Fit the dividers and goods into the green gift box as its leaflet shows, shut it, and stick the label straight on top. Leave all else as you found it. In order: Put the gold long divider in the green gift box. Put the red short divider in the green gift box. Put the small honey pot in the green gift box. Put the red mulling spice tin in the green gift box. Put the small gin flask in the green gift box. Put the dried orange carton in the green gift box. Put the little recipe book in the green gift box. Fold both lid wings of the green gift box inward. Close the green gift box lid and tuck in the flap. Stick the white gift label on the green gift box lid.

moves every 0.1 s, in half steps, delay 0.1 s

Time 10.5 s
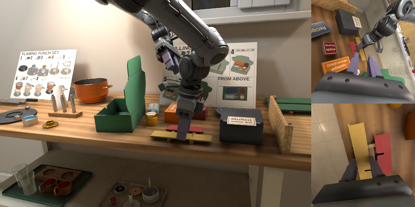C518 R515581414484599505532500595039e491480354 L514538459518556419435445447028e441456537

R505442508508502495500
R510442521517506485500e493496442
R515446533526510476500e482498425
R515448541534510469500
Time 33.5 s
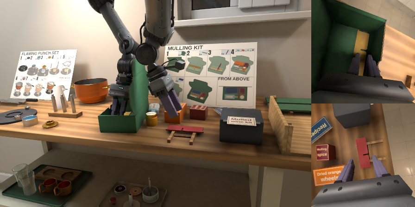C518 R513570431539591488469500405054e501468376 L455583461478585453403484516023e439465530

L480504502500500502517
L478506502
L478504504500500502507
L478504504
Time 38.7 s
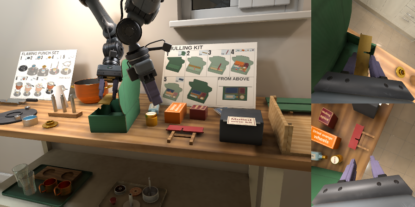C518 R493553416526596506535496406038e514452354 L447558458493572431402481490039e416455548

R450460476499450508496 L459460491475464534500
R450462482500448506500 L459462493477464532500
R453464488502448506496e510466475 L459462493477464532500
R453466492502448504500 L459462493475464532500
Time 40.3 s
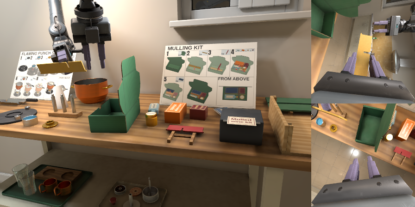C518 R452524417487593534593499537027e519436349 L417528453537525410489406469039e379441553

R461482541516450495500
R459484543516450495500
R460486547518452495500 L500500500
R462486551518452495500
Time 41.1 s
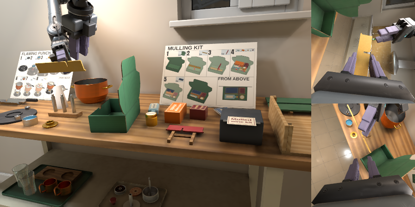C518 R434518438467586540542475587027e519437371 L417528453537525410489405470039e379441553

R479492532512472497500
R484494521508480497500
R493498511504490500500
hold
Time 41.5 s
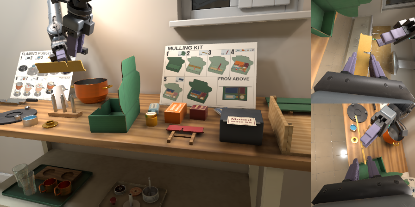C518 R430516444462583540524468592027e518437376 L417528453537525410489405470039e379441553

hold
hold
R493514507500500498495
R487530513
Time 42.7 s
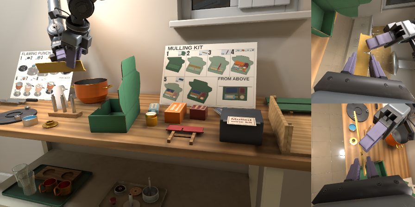C518 R425527449462584540524468591022e513446381 L417528453537525410489405470039e379441553

hold
hold
hold
R500500500500500500495
hold
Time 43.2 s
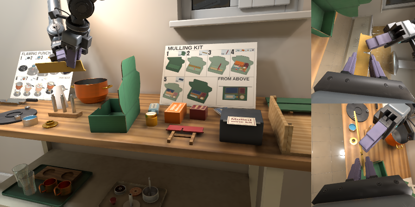C518 R425527449462584540524468591012e513446381 L417528453537525410489405470039e379441553

R500500500500500500497
hold
R500500500500500500497
hold
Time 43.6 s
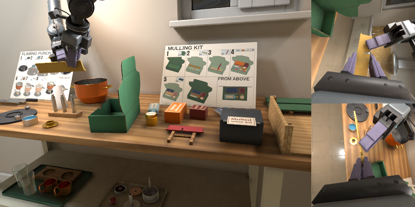C518 R425527449462584540524468592004e513446381 L417528453537525410489405470039e379441553

R500500500500500500497
hold
hold
R500500500500500500505 L500500500500500500517
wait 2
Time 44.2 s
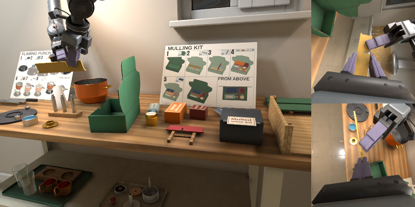C518 R425527449462584540524468592003e513446381 L417528453537525410489405470039e379441553

hold
hold
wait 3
L498498506
L493496517
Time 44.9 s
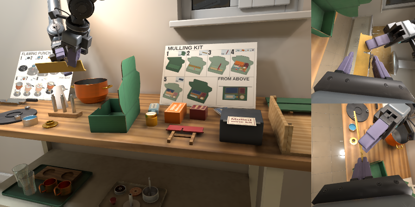C518 R425527449462584540524468591003e513446381 L417527453537525410489405470056e379441553

L488492529
L483490538
R501502492500504502500 L485490535
R506508477498510502500 L488492529
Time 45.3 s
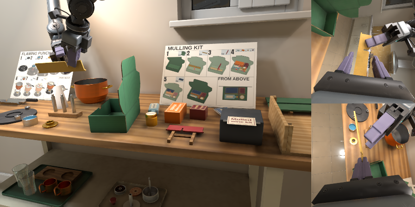C518 R425527449462583540524467591003e513446380 L414526460537525410489405469056e377435555

R515514459496518502500 L493496517
R522518446494526504500
R526524432495534506500 L500500500
R530530423493542507500
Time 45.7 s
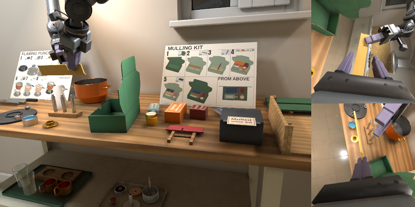C518 R429530439466584543540471587003e515450365 L413525463537525410489405470056e376433555

R534534429491546507500
R535534443491548509500
R535536461491550509500
R534536479491550507500
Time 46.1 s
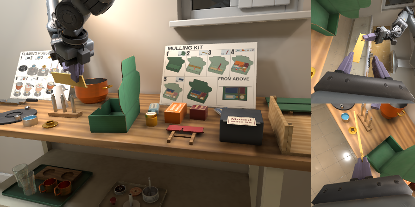C518 R437537425477585547570481569003e511455343 L413525463537525410489405470056e376433555

R534536497493550507500
R533536509493550509500
R530536526491550509500e485530513
R530536544491550509500
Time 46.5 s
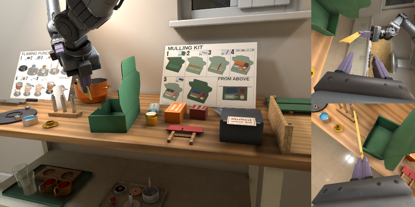C518 R444546425490588547592490538003e506461340 L413525463537525410489405470056e376433555

R527534560491548507500
R524532572491544507500
R522528578493540507500
R518524571493534507500
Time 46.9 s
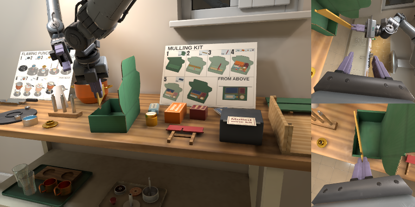C518 R450553439501590543600497504003e500472351 L413525463537525410489405470056e376433555

R512518553494526504500
R509512539496518502500
R506506524498510500500
R503502510500504500500
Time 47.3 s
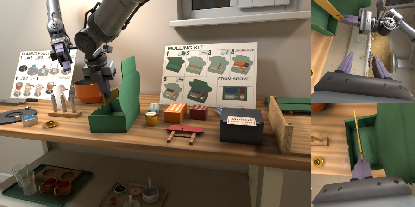C518 R453557450505592539599500486003e494477359 L413525463537525410489405470056e376433555

hold
hold
hold
R498514498
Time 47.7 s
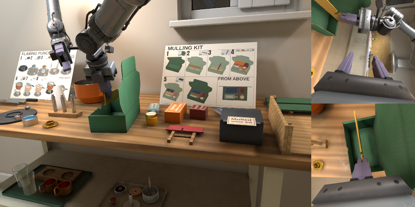C518 R453557450506592539599500485003e494477359 L413525463537525410489405470056e376433555

R496526498498502500500
R496528502
R498526506
R500524506
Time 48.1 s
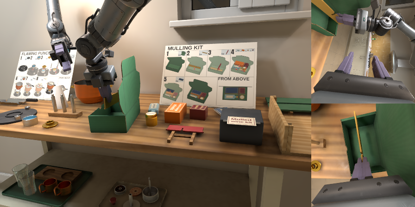C518 R452562451506592538599500485003e493478361 L413525463537525410489405470056e376433555

R500526502
R500526500502500500500
R500526500506500500500
R502526498508500497500
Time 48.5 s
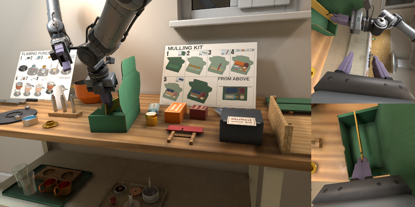C518 R452568451506592539599500484003e493479362 L413525463537525410489405470056e376433555

R500526496508500497500
R498526496510500499500
R498526498510500499500
R500526496508500499500
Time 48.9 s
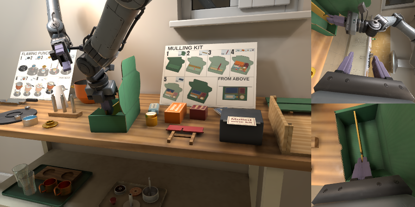C518 R452574450507589545599500484003e493479362 L413525463537525410489405470056e376433555

R498524498508500499500
R500522498
R500520498
hold
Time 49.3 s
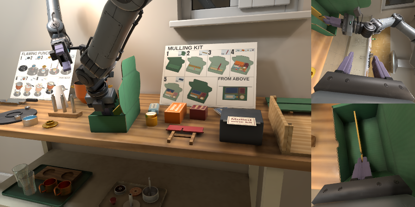C518 R452579450508587548599500484003e491480363 L413525463537525410489405470056e376433555

hold
hold
hold
R500500500500500500511
hold
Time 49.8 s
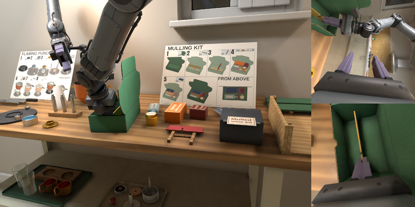C518 R452580450508587548599500484003e491480363 L413525463537525410489405470056e376433555

hold
hold
hold
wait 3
R499488492500500500508
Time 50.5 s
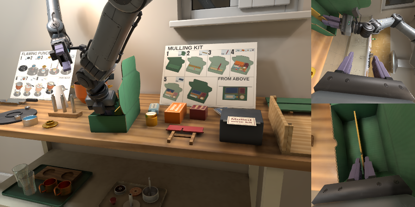C518 R452580450508587548599500484014e491480363 L413525463537525410489405470056e376433555

R499474486
R499468484
R497464486
R497452488
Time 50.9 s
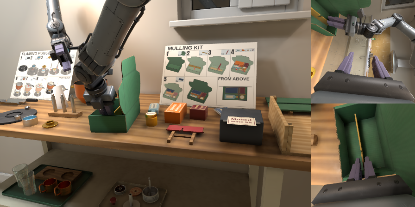C518 R451573447508587548599500484022e494477359 L413525463537525410489405470056e376433555

R501444484500502500538
R498458456500506500500
R498476422500512500500e509486441
R496492400500516500500e489496413
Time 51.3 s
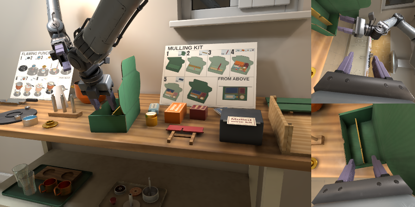C518 R451564437510587548598500480060e498473350 L413525463537525410489405470056e376433555

R497500394500518500500e467504392
R501504392500522502500e448504382
R511506391500526502500e440498382
R530506399498536500500e439492397
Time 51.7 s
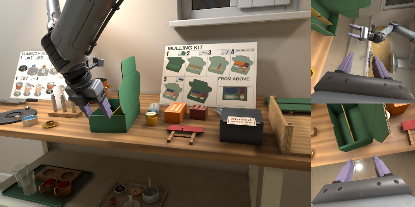C518 R452564413516588545593501464060e488473325 L413525463537525410489405470056e376433555

R547506414498544500500e447488418
R559508433500550502500
R564508451500552502500
R570506468498552502500
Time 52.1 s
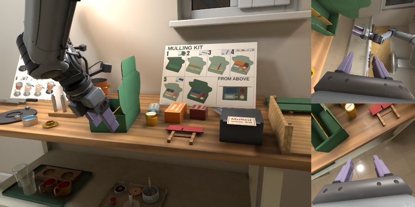C518 R464566398530588536574502433060e480470312 L413525463537525410489405470056e376433555

R572506478498552502500
R577508488498552502500
R578508498498552504500
R583506511500552504500
